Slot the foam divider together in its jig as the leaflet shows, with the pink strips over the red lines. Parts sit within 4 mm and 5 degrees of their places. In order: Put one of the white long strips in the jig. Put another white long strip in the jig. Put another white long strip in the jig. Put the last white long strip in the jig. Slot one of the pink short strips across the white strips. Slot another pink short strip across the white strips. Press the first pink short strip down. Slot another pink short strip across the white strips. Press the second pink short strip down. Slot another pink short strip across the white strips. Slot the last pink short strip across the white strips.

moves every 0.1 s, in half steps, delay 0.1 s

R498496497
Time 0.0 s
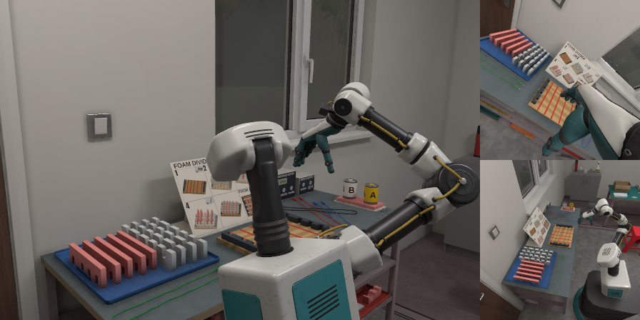C512 R550562523500600500431500572096t515488623i521606624m504606625r487607622l472604602e617561466

hold
Ri501500500r500489501l500498501
Ri502500500m501500500r500458494l502476507
Rm502500500r502437467l506446496
Rm502500500r503449447l507439468
Ri501500500r502476456l504462454
Rr501496479l502488463
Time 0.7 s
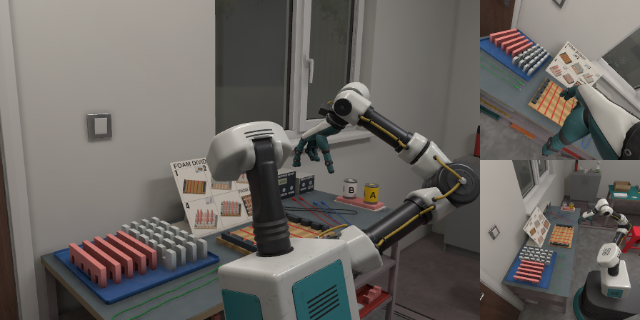C512 R550562523500600500431500572096t515488623i523606624m506606625r489543591l477550598e617561466

Rl500500483
Rr500501495l501500494
R501492497
R501484497r500500498e504498507
R501474494r500500499e507486507
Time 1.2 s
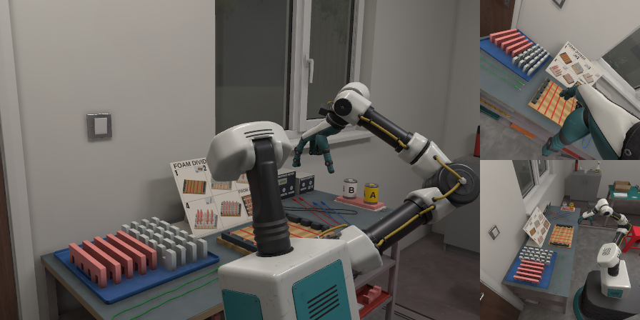C512 R550562523500600500431500572096t515488623i524605624m506606625r490540567l479539560e617561465

R501464494501500502500e510476508
R501456494e509462503
R499446496e506446494
R499436496e505430485
R498440497e504436492
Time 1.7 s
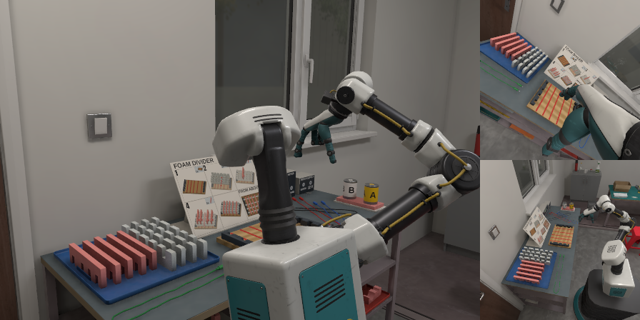C512 R551553523499600500431499572096t515488623i524605624m506606625r490540566l479539559e618551463

R498446497e508448502
R499450498e509452503
R497452499e509454506
R497452499e508452504
R496450498e508450502
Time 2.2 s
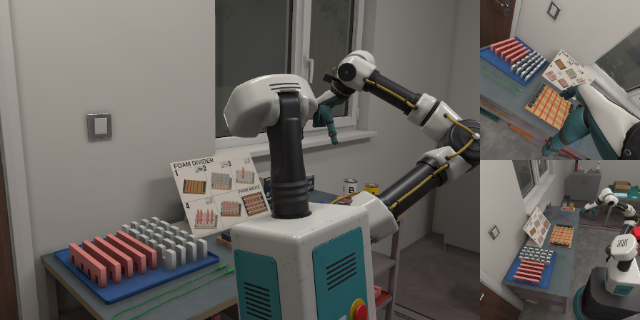C512 R551541522499600500431499572096t515488623i524605624m506606625r490540566l479539559e619535460

R496452498e507454503
R496450498e506450501
R496452501e507454503
R496450501e504448499
R497452499e506452501
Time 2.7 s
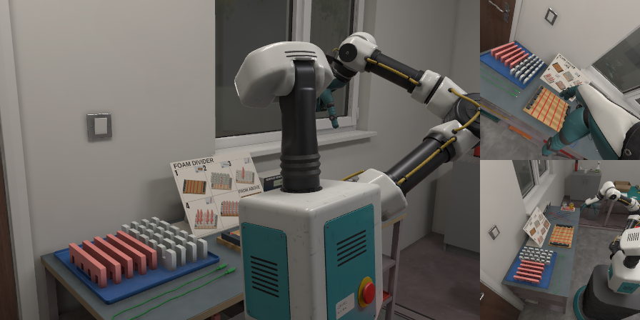C512 R551529522499600500431499572096t515488623i524605624m506606625r490540566l479539559e620521459

R496452498e506454501
R494452499e504452502
R496452501e505454504
R496452501e505454504
R496452501e505454504
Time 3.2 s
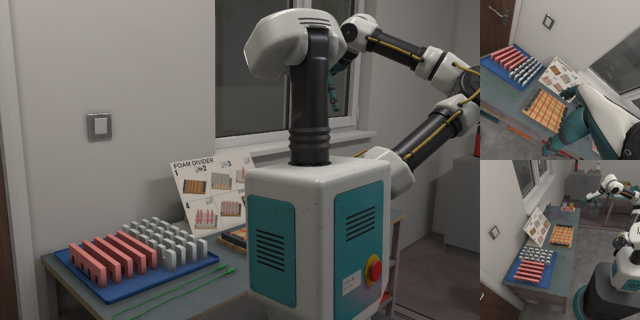C512 R551519522499600500431499572096t515488623i524605624m506606625r490540566l479539559e620508457

R496452501e502454503
R496454501e503456505
R496456501e504460507
R496456501e504460507
R496458501e504460507
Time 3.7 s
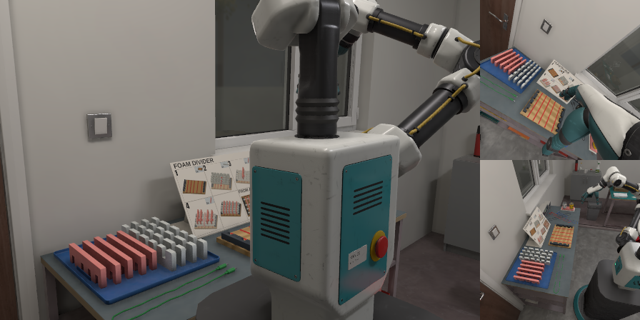C512 R551508522499600500431499572096t515488623i524605624m506606625r490540566l479539559e620495456

R496460501e505464508
R493460500499500498500e504462507
R493460500e509468513
R496466501e513478523
R496478501e512494521
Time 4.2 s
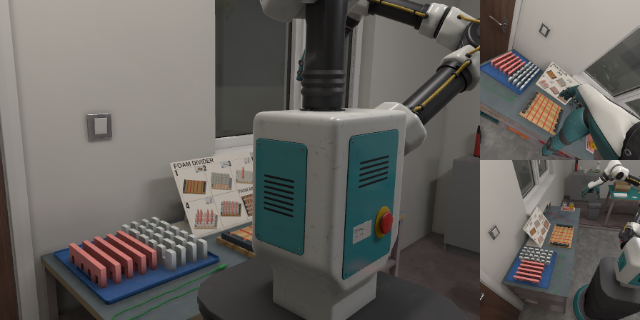C512 R550498523500600500431500572096t515488623i524605624m506606625r490540566l479539559e621483457

hold
hold
hold
hold
hold
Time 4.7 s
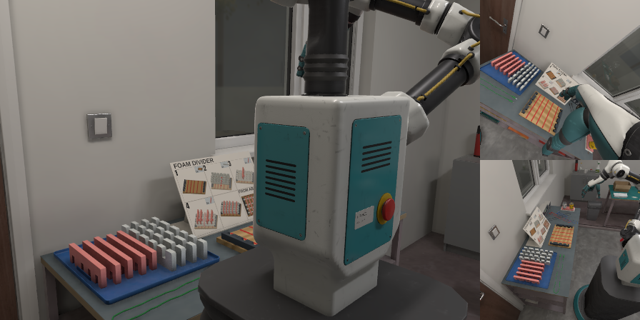C512 R550497523500600500431500572096t515488623i524605624m506606625r490540566l479539559e622482458

hold
hold
B499497503
B498493506
B497489510
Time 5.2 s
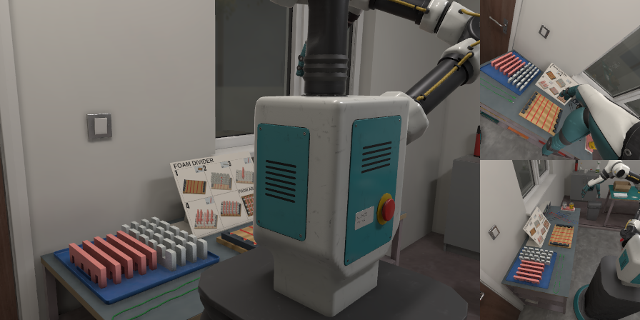C512 R550496523500600500431500572096t515488623i524605624m506606625r490540566l479539559e622482458

B496486513
B495482516
B495479519
B494475523
B493472526
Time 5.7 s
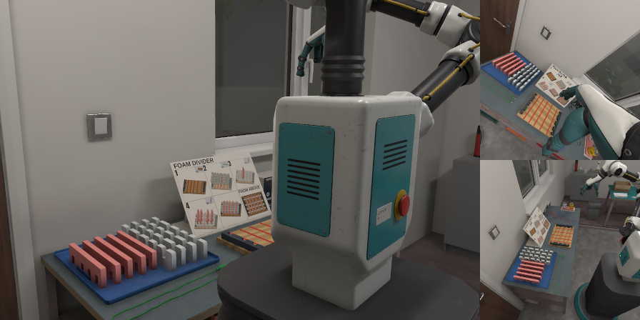C512 R551496530500600500426500567096t515488623i524605624m506606625r490540566l479539559e627483471

B492469528
B492467530
B491464533
B491462535
B490460536
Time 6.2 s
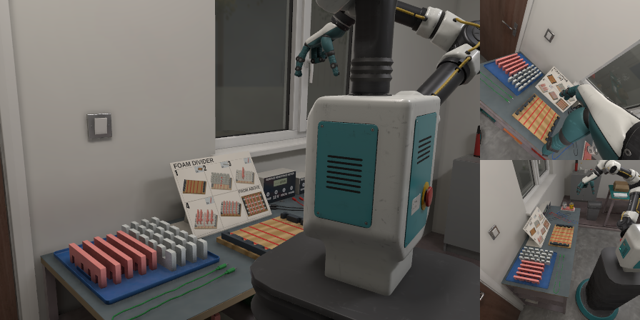C512 R552496541500600500419500558096t515488623i524605624m506606625r490540566l479539559e634483491

B490459537
B490457539
B490456541
B489456540
B489455541
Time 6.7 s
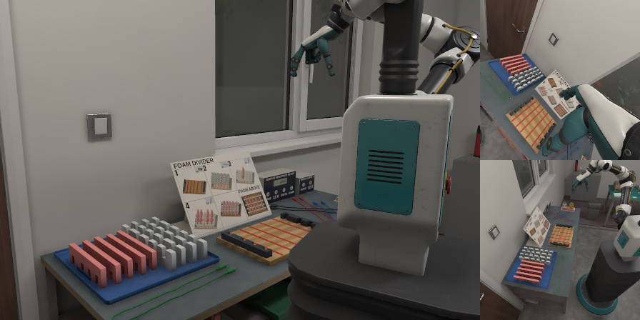C512 R551496555500600500412500547096t515488623i524605624m506606625r490540566l479539559e639482512

B490456540
B490456540
B490457539
B490457539
B490459537
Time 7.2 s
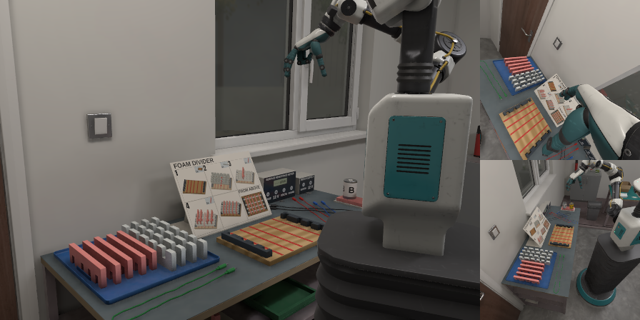C512 R548496569500600500406500534096t515488623i524605624m506606625r490540566l479539559e641482540

B490462535
B491463534
B492466532
B492468530
B492471527
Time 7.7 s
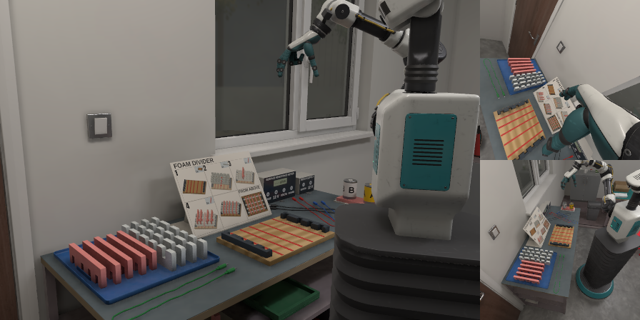C512 R544496581500600500402500522096t515488623i524605624m506606625r490540566l479539559e640482564

B493473524
B494477521
B495480518
B496484514
B497488511
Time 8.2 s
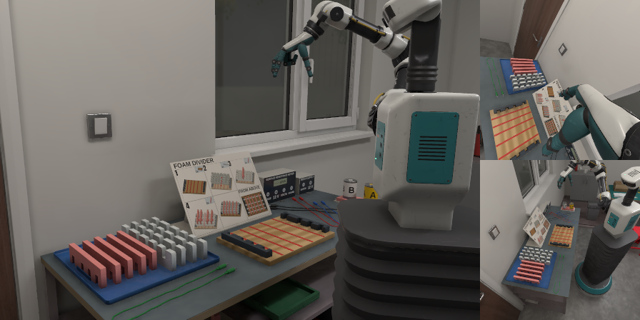C512 R541496589500600500401500514096t515488623i524605624m506606625r490540566l479539559e637482580

B498492508
B499495505
hold
hold
hold
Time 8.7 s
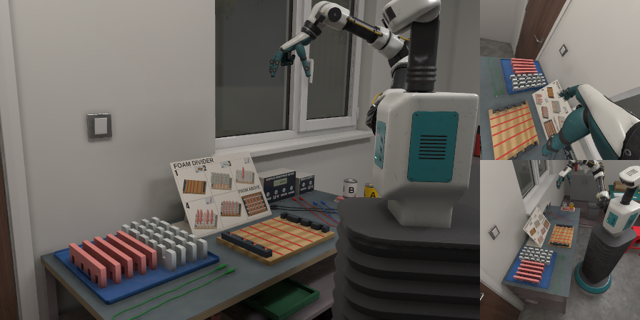C512 R540496591500600500401500512096t515488623i524605624m506606625r490540566l479539559e636482585

hold
R494498502500498500500
R490500507501496502500
R485502510502494503500
R480502513503492505500
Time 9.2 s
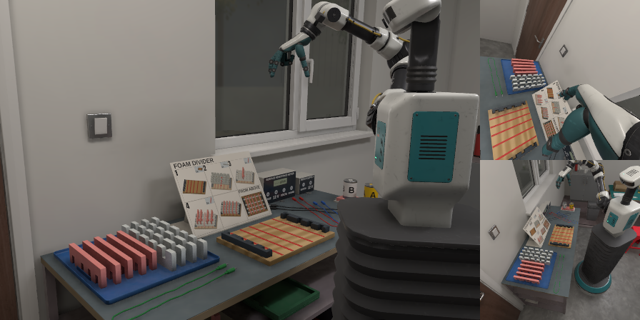C512 R539497591499600500401499510096t515488623i524605624m506606625r490540566l479539559e635483586

R477504515503490505500
R473506520504488507500
R468510524504486509500
R464512529504486509500
R459516532504484509500
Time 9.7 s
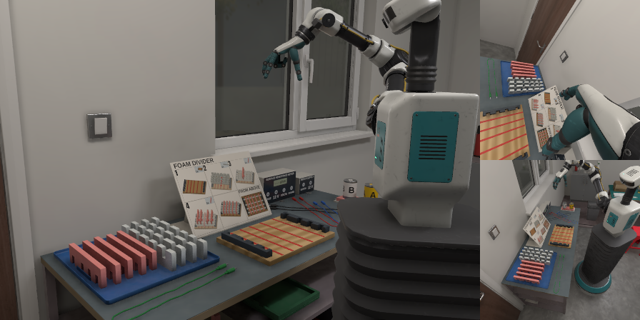C512 R532499598492600502400492500096t515488623i524605624m506606625r490540566l479539559e630491594

R455520534507484510500
R449526536506484513500
R445530536507482514500
R440534537507482514500
R438540536509482513500
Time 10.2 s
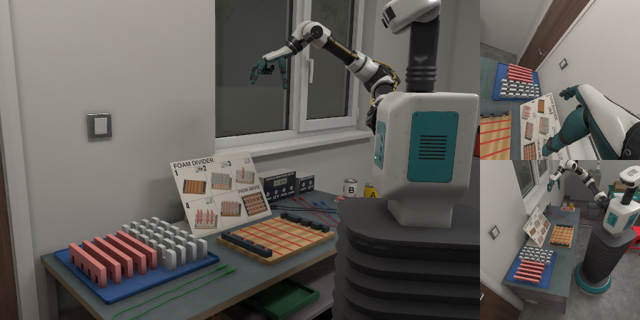C512 R520506607482598505403482485096t515488623i524605624m506606625r490540566l479539559e620505603

R435548536509484513500
R433554532510484515500e429600530
R428560528508484516500e422606523
R424566526509484513500e427600512
R423572522509486513500e430590503
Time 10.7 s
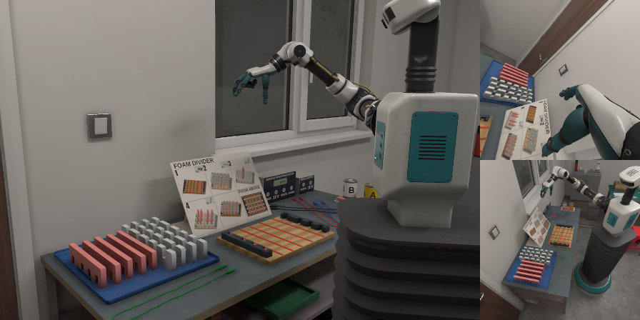C512 R505519615470595508408473471096t515488623i524605624m506606625r490540566l479539559e608522608

R423578515510486512500e432590495
R423586507509486511500e432592487
R422588498509488511500
R422592491509488511500
R424596483510488508500
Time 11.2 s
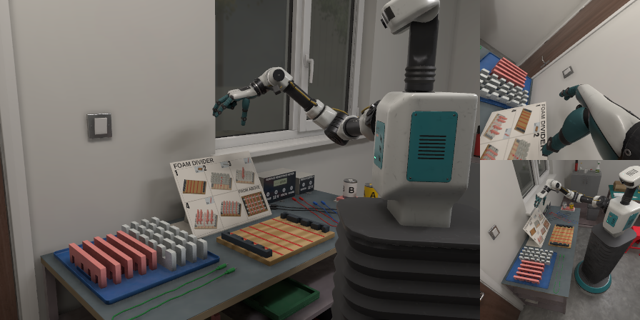C512 R486539618460591510415468459096t515488623i524605624m506606625r490540566l479539559e590544606

R429596475512488507500
R430596467511488505500
R435596459511488505500
R437594451509488503500
R442588445509490503500
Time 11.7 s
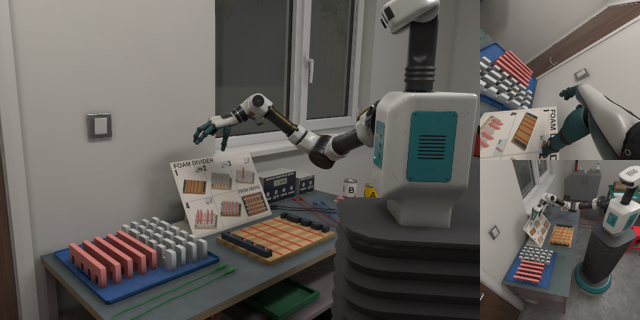C512 R469564611455588513421467448096t515488623i524605624m506606625r490540566l479539559e575564596

R446584440509490503500
R451580436509488503500
R457574435510488501500
R460568433510488501500
R464562435508490502500
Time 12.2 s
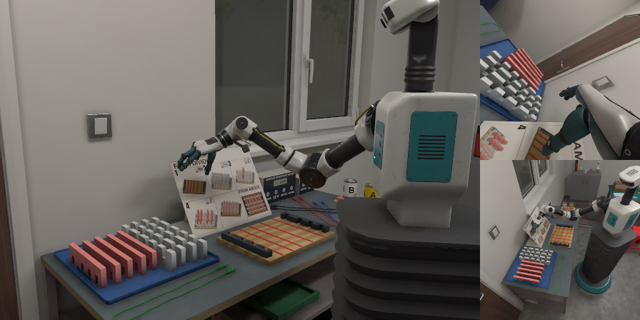C512 R455586596452586515428471437096t515488623i524605624m506606625r490540566l479539559e562580577

R470556436508490502500
R475546440506490501500
R480540444506492501500
R481532450504492499500
R486526457504494499500
